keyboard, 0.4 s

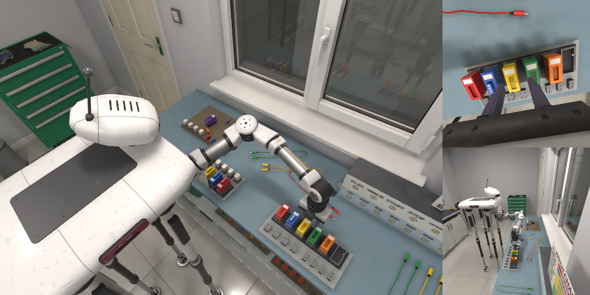R 261 997 457, 0 100 0, 72 0 -69, 44. Base. Camera 1127, -8 75 66, 99 10 0

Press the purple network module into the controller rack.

> a57 w94 e1
